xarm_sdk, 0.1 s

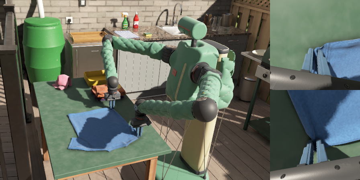R 576 -183 814, 0 0 -100, 100 0 0, 10. L 532 200 817, 0 0 -100, 100 0 0, 11. Base. Camera 1232 1521 1856, -40 -81 -44, -91 41 7
right.set_servo_cartesian([575.6, -182.8, 814.3, 179.9, -0.3, 89.8])
right.set_gripper_position(74)
left.set_servo_cartesian([531.7, 200.1, 816.7, 179.9, 0.1, 89.8])
left.set_gripper_position(85)
base.move(0.0, 0.0, 0.0)

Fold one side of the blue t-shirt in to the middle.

right.set_servo_cartesian([577.7, -183.5, 812.1, 179.9, -0.2, 89.8])
right.set_gripper_position(51)
left.set_servo_cartesian([533.6, 200.4, 814.5, 180.1, 0.0, 89.9])
left.set_gripper_position(62)
base.move(0.1, 0.0, 0.0)
